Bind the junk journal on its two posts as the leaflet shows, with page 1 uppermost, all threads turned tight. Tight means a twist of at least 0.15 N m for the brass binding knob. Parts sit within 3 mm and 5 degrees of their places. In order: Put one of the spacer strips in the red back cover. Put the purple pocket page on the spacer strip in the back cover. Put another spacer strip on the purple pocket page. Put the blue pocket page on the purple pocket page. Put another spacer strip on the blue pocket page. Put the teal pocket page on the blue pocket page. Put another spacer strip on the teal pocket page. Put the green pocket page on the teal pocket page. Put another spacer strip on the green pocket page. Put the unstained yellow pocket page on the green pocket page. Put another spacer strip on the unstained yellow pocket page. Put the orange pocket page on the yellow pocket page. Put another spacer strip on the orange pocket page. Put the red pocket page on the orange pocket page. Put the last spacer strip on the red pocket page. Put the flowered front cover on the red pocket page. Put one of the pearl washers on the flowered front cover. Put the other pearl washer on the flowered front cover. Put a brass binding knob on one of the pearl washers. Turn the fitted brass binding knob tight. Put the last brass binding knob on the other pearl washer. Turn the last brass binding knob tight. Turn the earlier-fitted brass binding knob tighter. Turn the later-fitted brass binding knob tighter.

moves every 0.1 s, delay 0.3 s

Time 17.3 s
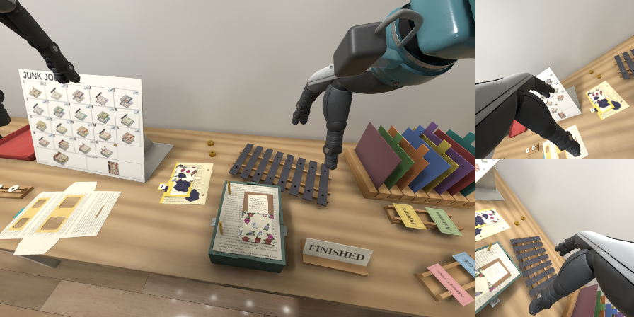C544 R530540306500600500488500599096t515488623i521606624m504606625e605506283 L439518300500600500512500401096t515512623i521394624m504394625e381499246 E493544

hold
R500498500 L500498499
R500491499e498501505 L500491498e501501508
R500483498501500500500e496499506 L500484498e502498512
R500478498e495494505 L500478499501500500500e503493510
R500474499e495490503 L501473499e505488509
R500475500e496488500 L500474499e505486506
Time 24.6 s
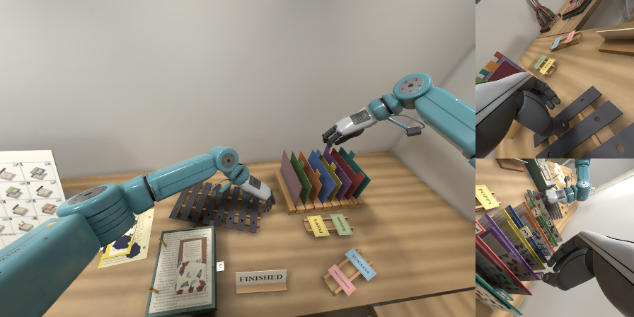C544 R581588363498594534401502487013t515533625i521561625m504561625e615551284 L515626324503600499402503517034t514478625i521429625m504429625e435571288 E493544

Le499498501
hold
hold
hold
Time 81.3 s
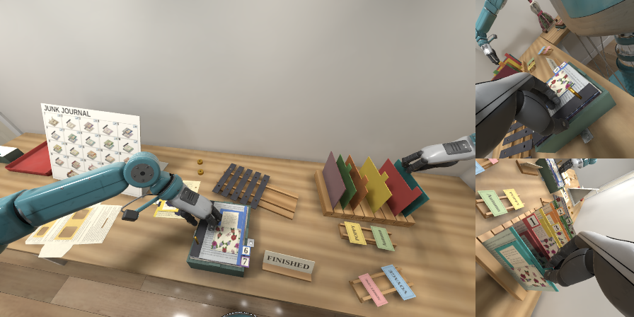C544 R636596340507594534401502513000t515538624i521552625m504552625e630542261 L474613303503600500402503517034t515477625i522429626m504429626e390565272 E493544

Rm500495498
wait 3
R500499500 L500498500
R500496500 L500495500
R499491501 L500490500
R499484500 L500479500
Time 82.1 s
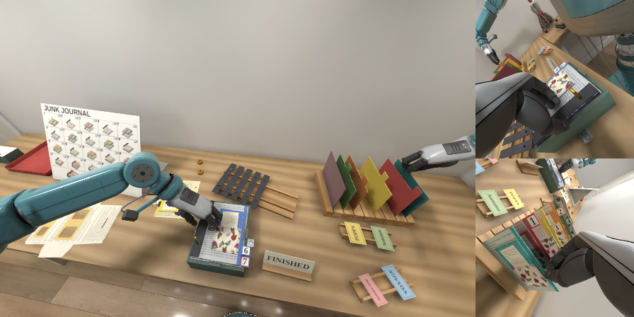C544 R636596340507594534401502513000t515539624i521551625m504551625e630542261 L474613303503600500402503517034t515478625i521429626m504428625e390565272 E493544

R499476500 L501469502
R498464500 L504466512
R497455501 L508470525
R497449501 L513487541
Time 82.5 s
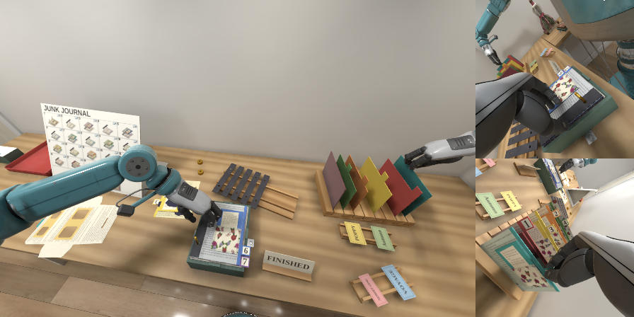C544 R636591340507594534401502513000t515539624i521551625m504551625e630542260 L474606304503600500402503517034t515478625i521429626m504428625e390563272 E493544

R496446501 L517504552
R496444500 L517513557e544499527
R493446498498502500500 L516516557e547497524
R480456487493507500500 L513519552
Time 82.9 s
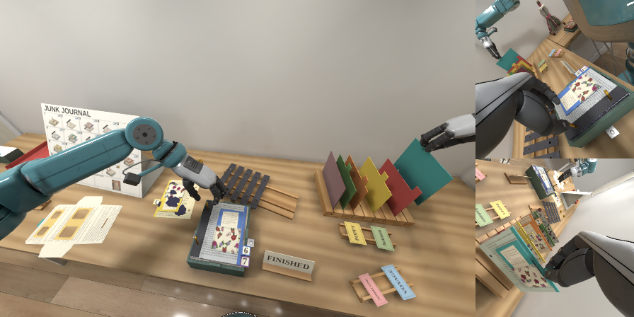C544 R635571340507594534401502513000t515539624i521551625m504551625e630538261 L478598317503600499402503517034t515478625i521429626m504428625e396558280 E493544

R465467475488512500500 L509522543
R454479467484517501500 L503520527
R446487465481519501500 L498516512
R442495468479521502500 L497510504
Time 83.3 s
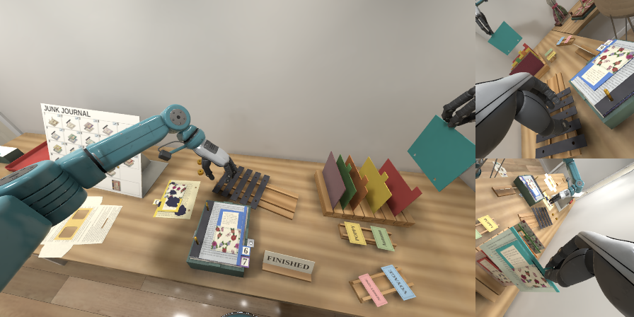C544 R629550336509596527402504520000t515539624i521551625m504551625e628534264 L485605339503600499402503518034t515478625i521429626m504428625e416558290 E493544

R440501472478522502500
R439509476477522502500
R438516481477522502500e497499510 Le499501500
R438524487477523502500
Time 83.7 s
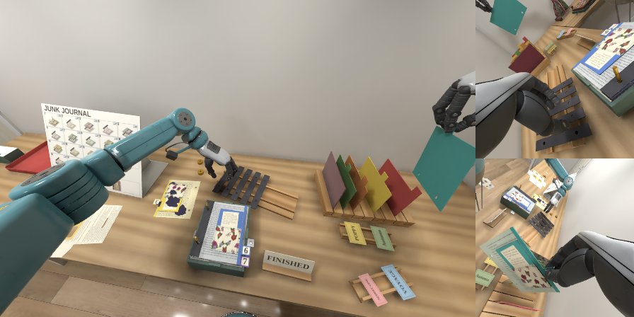C544 R606545321512599496412512546000t515539624i521551625m504551625e631534258 L485610345503600499402503517034t515478625i521429626m504428625e425559292 E493544

R440529492478523502500
R443536498478522502500
R447540502480520502500
R454538504483517502500
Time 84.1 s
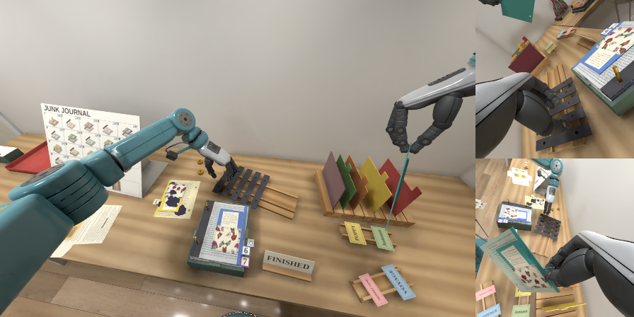C544 R580552313504592462431530565000t515539624i521551625m504551625e629533262 L485610345503600500402503517034t515478625i521429626m504428625e425559292 E493544

R464533505486514502500
R476524504491510501500
R486515503495506501500
R493507502
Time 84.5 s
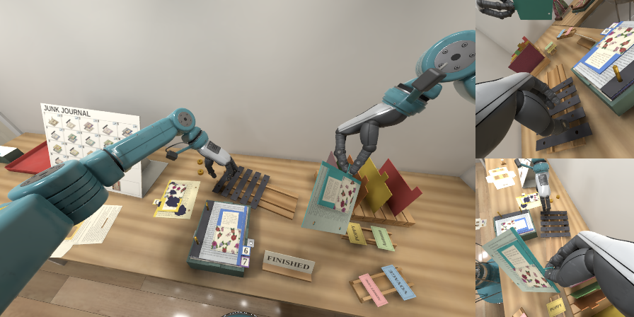C544 R558567313489579439449548571000t515539624i521551625m504551625e624537272 L485610345503600500402503517034t515478625i521429626m504428625e425559292 E493544

hold
hold
hold
B500500495
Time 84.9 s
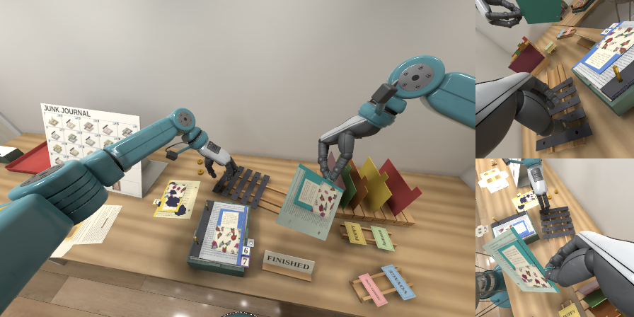C544 R553573314483574435454553571000t515539624i521551625m504551625e622539277 L485610345503600500402503517034t515478625i521429626m504428625e425559292 E493544

B500500482
B499501465
B499501450
B499501441
B499501441
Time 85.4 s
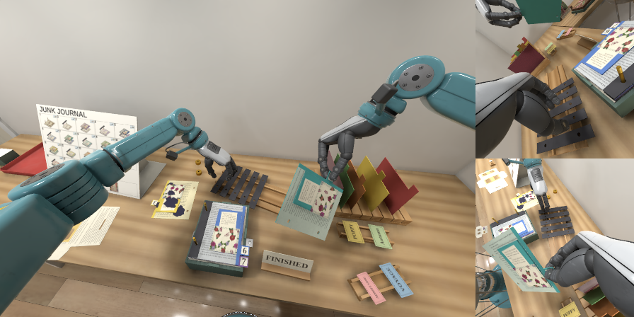C544 R553573314483574435454552572000t515539624i521551625m504551625e622539277 L485610345503600500402503517034t515478625i521429626m504428625e425559292 E493544

B499501448
B499501461
B500500479
hold
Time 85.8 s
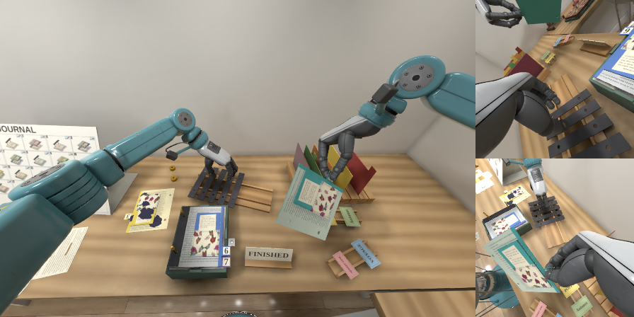C544 R553573314483574435454552572000t515539624i521551625m504551625e622539277 L485610345503600500402503517034t515478625i521429626m504428625e425559292 E493544

hold
hold
hold
hold
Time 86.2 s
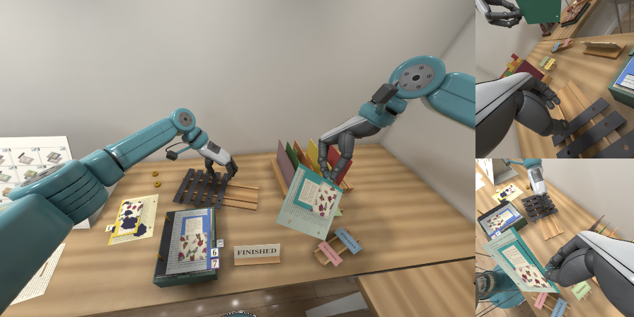C544 R553573314483574435454552572000t515539624i521551625m504551625e622539277 L485610345503600500402503517034t515478625i521429626m504428625e425559292 E493544

hold
hold
R497499497498502500500 L500504500
R493499494495505500500 L500509500
R486500489491509500500i500493497m500497498 L501517500
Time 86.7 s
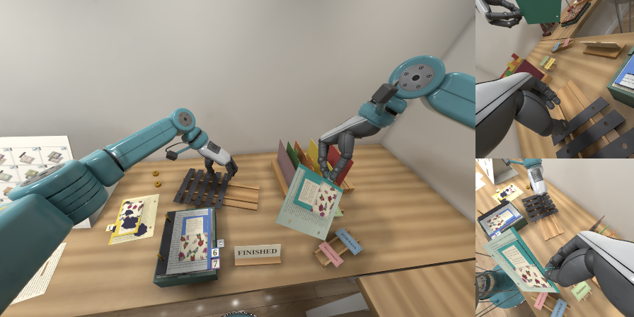C544 R553573314483574435454552572000t515539624i521551625m504551625e622539277 L485610345503600500402503517034t515478625i521429626m504428625e425559292 E493544

R479501484487514501500 L501522500
R472503480482518501500 L500519500
R468506478479521501500 L500512500
R466510480478522501500 L500506500
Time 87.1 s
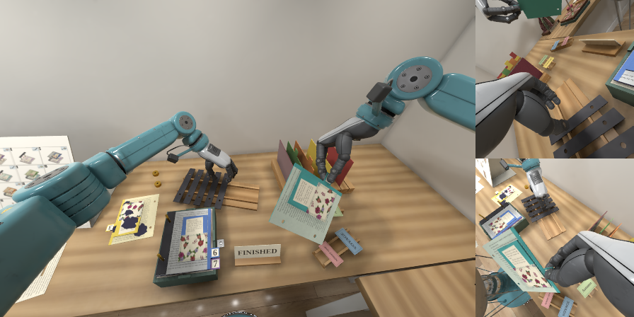C544 R549572311478569431459557571000t515539624i521551625m504551625e621539277 L485614345503600500402503517034t515478625i521429626m504428625e426561291 E493544

R466513482478523501500 L500502500
R465518484478523501500
R465522486477523501500
R465526489477523501500e493512507
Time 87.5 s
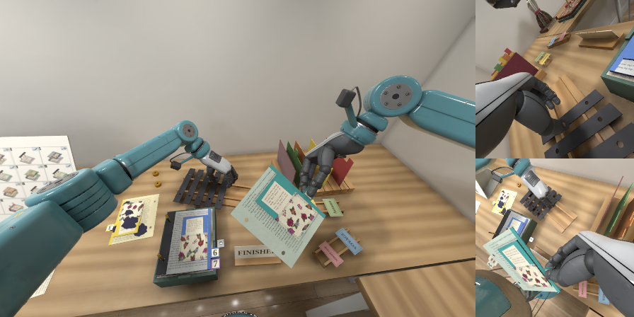C544 R535574302456548424478576561000t515540624i522552625m504551625e620542279 L485620345503600500402503517034t515478625i521429626m504428625e428564291 E493544

R465529492478523501500
R465532495479523501500
R467534496480521500500
R472535498485516500500
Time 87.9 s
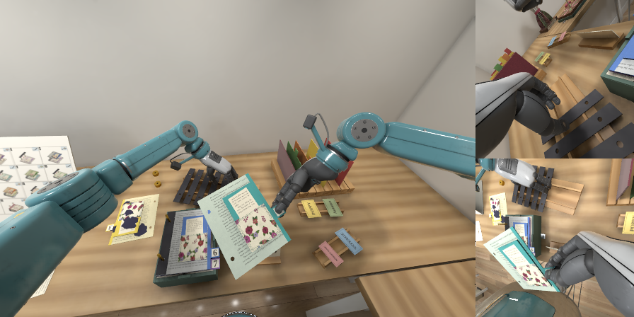C544 R519582297431522431494593536000t515540624i522552625m504551625e617547282 L485620345503600500402503517034t515478625i521429626m504428625e428564291 E493544

R477533499491510500500
R484526499496505500500
R490518499
R496509500
